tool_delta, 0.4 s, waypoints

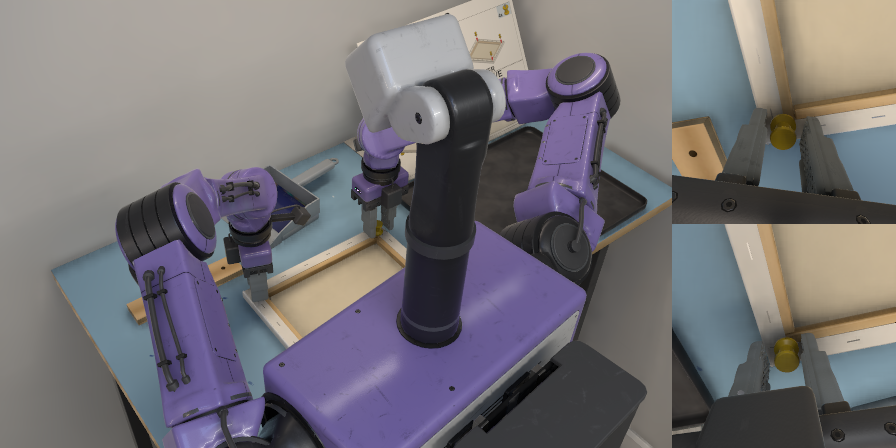R 75 967 1052, 0 100 -1, -84 0 -54, 31. L -142 968 898, 0 100 0, 25 0 -97, 31. Base. Camera 1005, 0 68 74, 100 1 0

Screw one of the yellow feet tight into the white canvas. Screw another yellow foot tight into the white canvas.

R500500500500500500469 L501501500500500500469 B500500500
